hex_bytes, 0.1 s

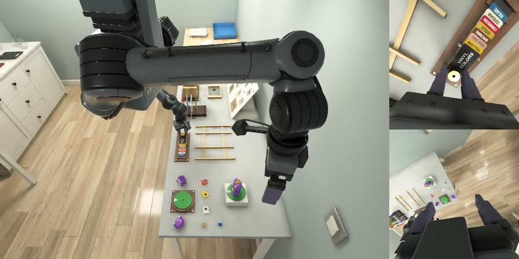R 154 450 269, 0 100 0, -28 0 -96, 94. L -128 1061 983, 0 100 0, -92 0 -39, 34. Base. Camera 1109, -3 72 69, 100 5 0

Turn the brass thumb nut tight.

8008008008008008000007F78037FE7F580169AD09800800800
